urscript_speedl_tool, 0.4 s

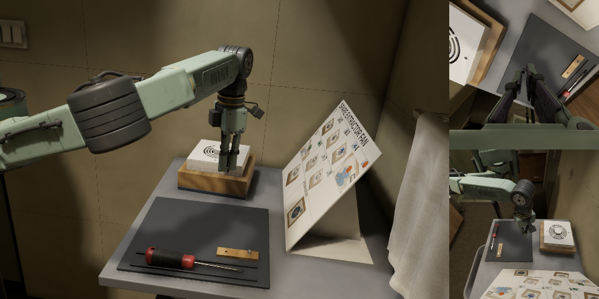R 28 372 802, 0 100 -1, 36 -1 -93, 8. Base. Camera 522, 3 39 92, 100 -7 0

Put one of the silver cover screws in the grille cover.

speedl(in_tool([0.089, -0.254, 0.001, 0.00, -0.02, 0.14]), a=5)
rq_move(255)
set_base([0.000, 0.000, 0.000])
